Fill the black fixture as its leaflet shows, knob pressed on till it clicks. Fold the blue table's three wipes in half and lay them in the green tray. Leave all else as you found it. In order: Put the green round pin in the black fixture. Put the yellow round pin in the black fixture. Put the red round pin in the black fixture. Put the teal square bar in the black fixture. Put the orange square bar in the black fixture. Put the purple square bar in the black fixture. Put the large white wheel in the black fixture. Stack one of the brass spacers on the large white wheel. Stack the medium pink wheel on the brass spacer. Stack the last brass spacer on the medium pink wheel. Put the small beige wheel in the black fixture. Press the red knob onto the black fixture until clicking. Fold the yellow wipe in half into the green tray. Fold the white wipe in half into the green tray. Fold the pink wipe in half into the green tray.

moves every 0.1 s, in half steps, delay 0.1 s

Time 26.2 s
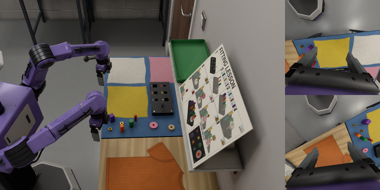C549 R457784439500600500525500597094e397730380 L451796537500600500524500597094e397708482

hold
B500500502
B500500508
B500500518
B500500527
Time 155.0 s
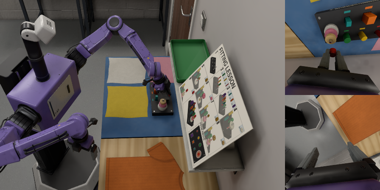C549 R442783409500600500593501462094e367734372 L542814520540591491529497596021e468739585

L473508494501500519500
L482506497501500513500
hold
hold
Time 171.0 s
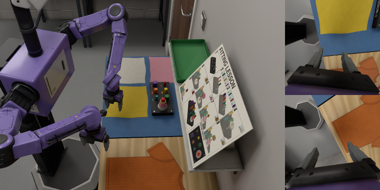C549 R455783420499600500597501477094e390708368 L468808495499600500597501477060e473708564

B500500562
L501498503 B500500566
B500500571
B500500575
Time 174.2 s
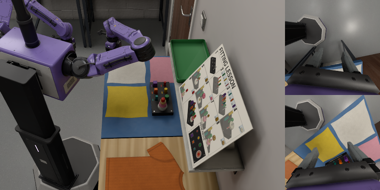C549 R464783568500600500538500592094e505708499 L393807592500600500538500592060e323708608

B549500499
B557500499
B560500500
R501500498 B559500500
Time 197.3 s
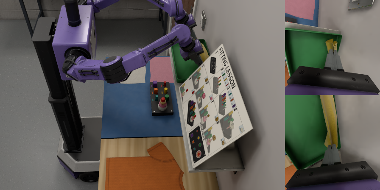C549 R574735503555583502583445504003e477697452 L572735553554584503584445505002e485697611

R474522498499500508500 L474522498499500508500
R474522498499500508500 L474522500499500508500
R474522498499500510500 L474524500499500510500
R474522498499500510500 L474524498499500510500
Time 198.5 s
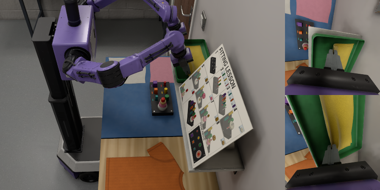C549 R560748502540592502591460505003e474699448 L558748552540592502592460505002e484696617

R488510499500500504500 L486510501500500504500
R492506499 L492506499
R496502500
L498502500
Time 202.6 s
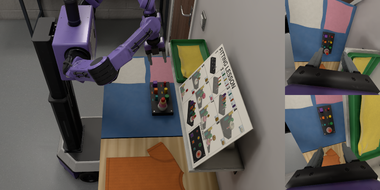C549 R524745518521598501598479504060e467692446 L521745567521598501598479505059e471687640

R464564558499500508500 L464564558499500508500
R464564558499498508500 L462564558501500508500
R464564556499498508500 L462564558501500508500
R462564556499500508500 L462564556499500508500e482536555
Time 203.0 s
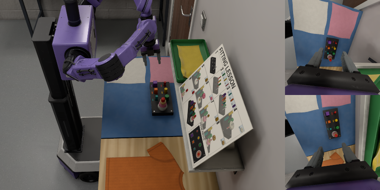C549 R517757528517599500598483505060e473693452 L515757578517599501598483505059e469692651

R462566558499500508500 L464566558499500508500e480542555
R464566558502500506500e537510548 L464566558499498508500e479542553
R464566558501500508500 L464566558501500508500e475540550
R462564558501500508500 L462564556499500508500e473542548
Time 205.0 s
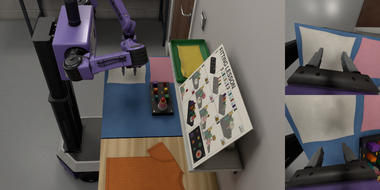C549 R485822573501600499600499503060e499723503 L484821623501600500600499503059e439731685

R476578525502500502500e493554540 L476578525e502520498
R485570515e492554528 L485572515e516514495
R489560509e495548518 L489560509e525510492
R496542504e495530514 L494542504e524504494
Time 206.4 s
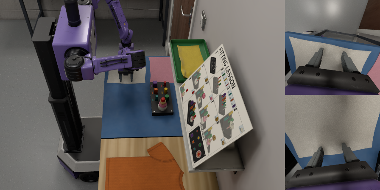C549 R480842579500600500600500503060e497738514 L478842629500600500600500503059e442736685

R500504500 L500504500
R500506500 L500504500
L500506500
L500506500
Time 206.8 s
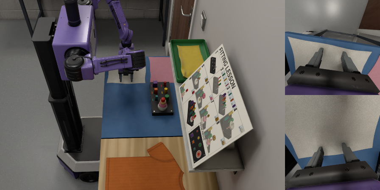C549 R480843579500600500600500503060e497738514 L479843629500600500600500503059e443736684

hold
hold
R500504498500500500492 L500506500500500500492
hold
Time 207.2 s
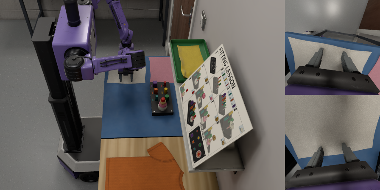C549 R480843579500600500600500503060e497738514 L479843629500600501600500502059e443736684

L500504500
R500504500500500500492 L500504500498500500492
hold
R502506500500500500492 L500504500500500500492
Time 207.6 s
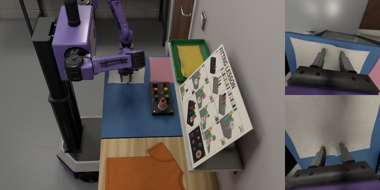C549 R479843579500600500600500503046e497738514 L478843629500600501600500502045e443736684

R502504500
R502504500500500500492 L500504500500500500492
hold
R500504500500500500492 L500504502500500500492
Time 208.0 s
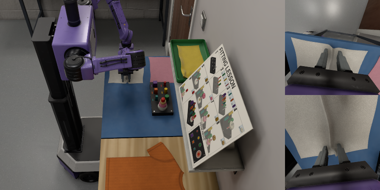C549 R479843579500600500600500503031e497738514 L478843629500600501600500502031e443736684

hold
R500506500500500500492 L500504502500500500492
hold
R502504500500500500493 L502504502500500500493
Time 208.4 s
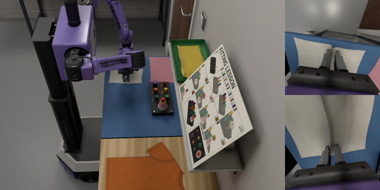C549 R479843579500600500600500503017e497738514 L478843629500600501600500502016e443736684

hold
R502504498500500500496 L502506500500500500497
hold
R500506498500500500497 L502504502500500500497
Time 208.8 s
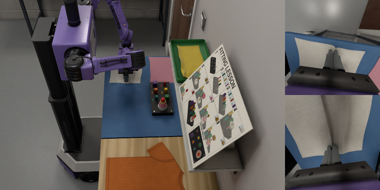C549 R479843579500600500600500503005e497738514 L478843629500600501600500502005e443736684

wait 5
R502504498 L502506502
hold
L502504502
R500506498
hold
hold
hold
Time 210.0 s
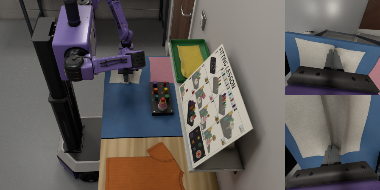C549 R479843579500600500600500503003e497738514 L478843629500600501600500502002e443736684

L502506502
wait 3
R502500498 L502500502
R502494498 L502494502
R502482498 L502482500
R500466500 L502468500
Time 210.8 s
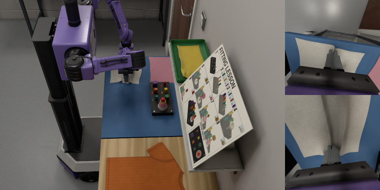C549 R480842579500600500600500503003e497738514 L478842629500600500600500502002e443736684

R500452498 L500452500
R500442500 L500442500
R500438498 L500436500
R500434500 L502436500
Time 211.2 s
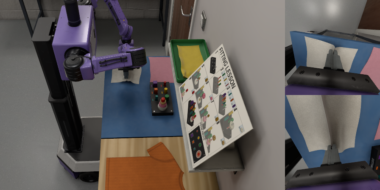C549 R480835579500600500600500503003e497733512 L479835629500600500600500502002e437735686

R502434498 L502436500
R504434496 L504436498
R509438493 L507438492500498500500
R513442485 L511440487
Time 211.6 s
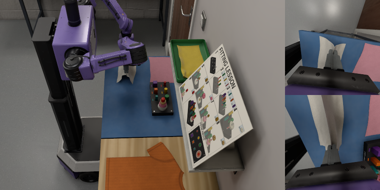C549 R480821579500600500600500503003e498725509 L479821629500600500600500502002e428736687

R521446479 L519444479
R526448474500498500500 L524446475
R530450470 L528450472500498500500
R532450468 L528450470
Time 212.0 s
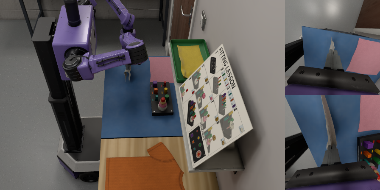C549 R484811575500600500600500503003e498718503 L483811625500600500600500503002e430733687

R532450466 L530450468
R530450466 L530450468500498498500
R530452468498498500500 L530450470
R530454470 L528452470498498498500
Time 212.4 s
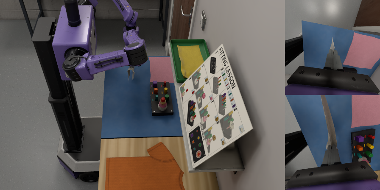C549 R489802570500600501600499504003e497712494 L487803620501600500600499504002e439727685

R526460474 L524458473e529476490
R522466477 L519466479
R515476485 L513476487
R511484491 L509486491
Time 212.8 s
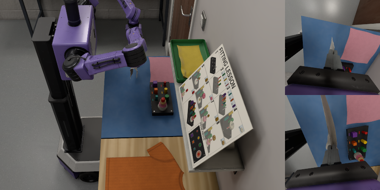C549 R494795565500600500600500505003e496708487 L492795615502600500600498505002e445722683

R504492494 L504494496
L502498498
hold
hold
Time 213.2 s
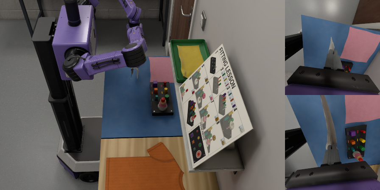C549 R495792563500600500600500505003e495707486 L493793613502600499600498505002e446720682

hold
hold
hold
hold
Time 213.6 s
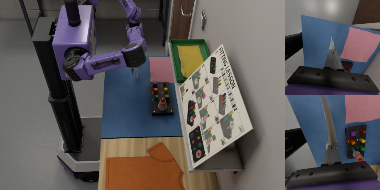C549 R495793563500600500600500505003e495707486 L493793613502600499600498505002e446720682

hold
hold
hold
hold
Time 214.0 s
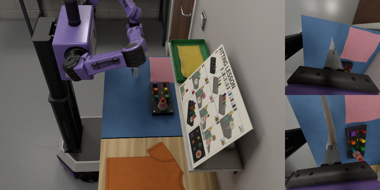C549 R495793564500600500600500505003e495707486 L493793613502600499600498505002e446720682

hold
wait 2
R502496496500500498500 L502494498
R505488490 L505488492
R509476481500500496500 L509476483502500498500
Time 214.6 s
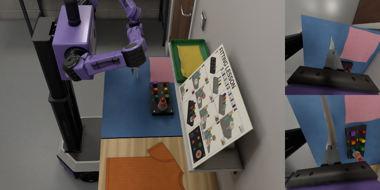C549 R495792563501600500600499505003e495707485 L493792613502600499600498505002e446720682

R514464471500500496500 L516464473502500496500
R521450461500500494500 L520450463500500494500
R525440456500500494500 L525438456501500492500
R529432450499500492500 L527432452501500492500
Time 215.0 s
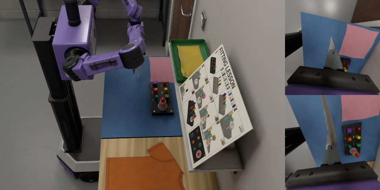C549 R498785558504600501600496505003e493703480 L496785608504600500600496505002e450715679

R529430448499500492500 L529428450501500492500e534452464
R529430448499500492500 L529428448501500492500e533454462
R529430448499500492500 L529428448501500492500e531452458
R529430448499500492500 L529428448501500492500e527450456
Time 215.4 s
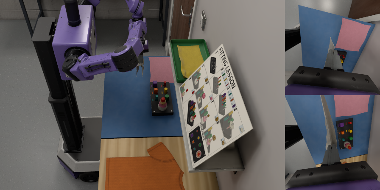C549 R503774550508600501600491505003e487697469 L500774600509600500599491505002e456706673

R529430448501500492500 L529428448501500492500e525452454
R529430448501500492500 L529428448501500492500e521456453
R531430448499500490500 L529428448501500490500e519456451
R531428448499500490500 L531428448501500490500e517458451
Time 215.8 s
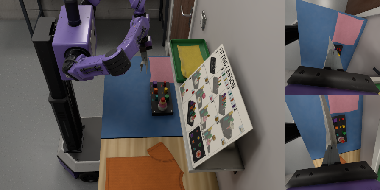C549 R509759539514599502599486505003e479693459 L506759589514599500599486505002e461697664

R531428448499500490500 L531428450501500490500e515458449
R531430450501500492500 L531428450501500492500e513462449
R531430450499500490500 L531426450501500490500e511464449
R533430452499500486500 L533426452503500486500e507464448
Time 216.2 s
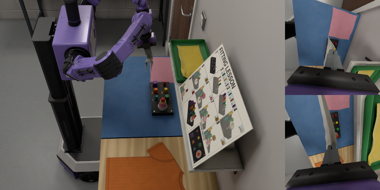C549 R515746529520598502598480505003e471691452 L512746579519598501598481505002e464690655

R535428452499500482500 L535426454501500482500e505468452
R537428454501500480500 L535426454501500478500e501470454
R537428454501500478500 L537428456501500478500e501472454
R537430456499500478500 L539428456502500476500e501472452
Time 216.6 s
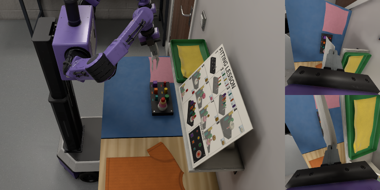C549 R520734522529596502596471505003e464689447 L517734572528596501596472505002e465684646

R539428456499500478500 L539428456501500478500e501474452
R541432459499502478500 L541430457501500478500e501478452
R543436459501502478500 L545432461501500478500e503484450
R550446463501500480500 L552442465501500478500
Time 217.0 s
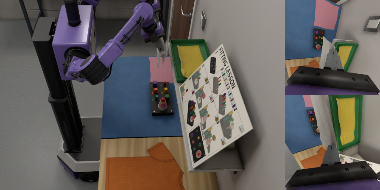C549 R528720513543590502590457505003e459689443 L525720563542591502591458505002e465679637

R560456468501500482500 L562454470501500480500
R572472477501500482500 L574470475501500480500
R581484481501500484500 L583482481501500482500
R589492486499500484500 L589492488501500484500e534520466
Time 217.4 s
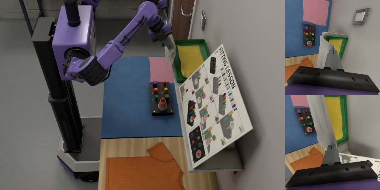C549 R539712507553585503584447505003e458689443 L537712557553585503585447505002e467678629

R591496488499500484500 L593496490501500484500e536526466
R591500490501500484500 L593500490501500484500e536530464
R591504490501500486500 L593504490501500484500e533530462
R591508492501500488500 L591508492501500486500e533532462
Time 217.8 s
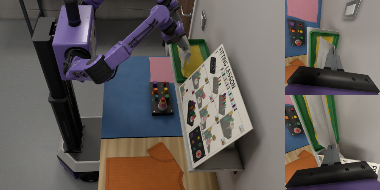C549 R556712504561580503579439505003e464690446 L553712554560580503580440505002e473682621

R588514496501500490500 L590512496501500490500e533536460
R586522500 L590520502e533540456
R584526503 L586524504e533544454
R574526505 L576524505e527542456
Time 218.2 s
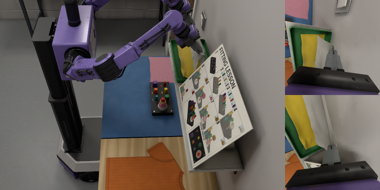C549 R572714503564577504576436505003e471692450 L569714553563577504577437504002e479689613

R560522504 L560520504e521538461
R540514503 L542514503
R524508502 L526508502
hold
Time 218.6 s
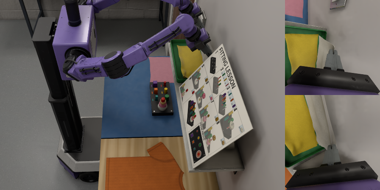C549 R582718503564576504576436504003e478694456 L579718553563577503577437505002e483696605

L504502502
hold
hold
hold
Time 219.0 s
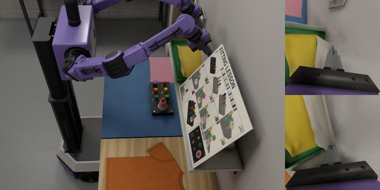C549 R583718503565576504576435504003e479694457 L581718553564577503577436504002e484697604

R500500500
hold
hold
hold
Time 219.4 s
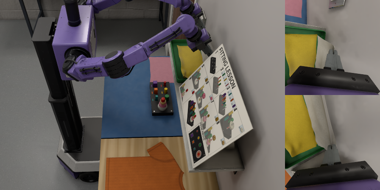C549 R583718503565576504576435504003e479694457 L581718553564577503577436504002e484697604

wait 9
R502502500 L502500500
R504504500 L502504500
R506510500500502502500 L506510498
R508514499 L508514499
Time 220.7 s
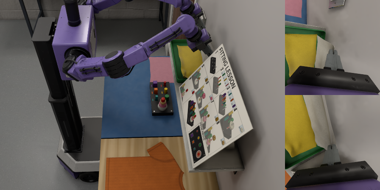C549 R584719503565576504576435504003e479695457 L581719553564577503577436505002e484697604

R510520499500502504500 L512520499500502502500
R510526499500500504500 L510526499
R502528500500500504500 L500528498500500504500
R490526499500500504500 L488526499500500504500
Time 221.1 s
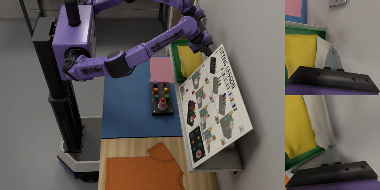C549 R585722503563578503578437504003e481696459 L583722553563578503577437504002e485699603

R478524499500500506500 L478524499500500506500
R472522498500500506500 L472522500500500506500
R470522498499500508500 L472522498499500508500
R472522498499500508500 L474522500499500508500
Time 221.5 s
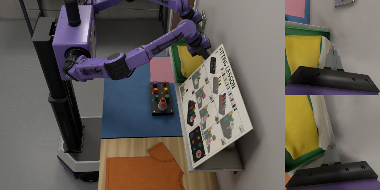C549 R583727503560580503580440504003e480697457 L580727553561579503579439504002e485698606

R474522498499500508500 L474522498499500508500
R474522498500500506500 L472522500500500506500
R472522498500500506500 L472522498500500506500
R472522498499500508500 L472522498499500508500e501502516
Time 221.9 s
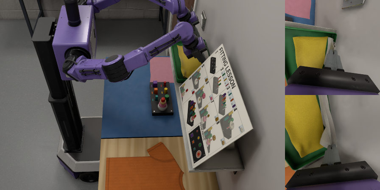C549 R578731503557582503582443504003e478697454 L576731552557582503582443504002e485697610

R472522498499500508500 L472522498501500508500e503504514
R474524498499500508500 L474524498501500508500
R474524498499500508500 L474524498499500508500
R474524498499500508500 L474524498499500508500
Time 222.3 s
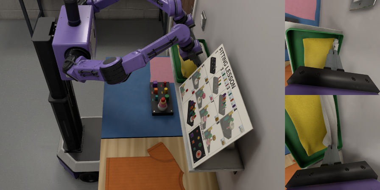C549 R573735502553585503585447504003e476697451 L570735552553584503584446504002e485697613

R474522498499500508500 L472522500499500508500
R474522498499500508500 L474522500499500510500
R474522498499500510500 L474522498499500510500
R474524498499500510500 L474524498499500510500
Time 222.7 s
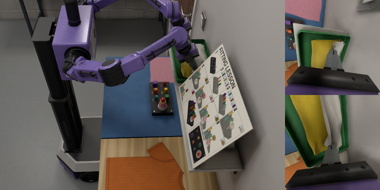C549 R568740502549587502587451504003e475698449 L565740552549587503587451504002e485697615

R474524498499500512500 L474524498499500510500
R474524498499500510500 L474524498499500510500
R474522498499500510500 L474524498499500510500
R474522498499500510500 L476522498499500510500
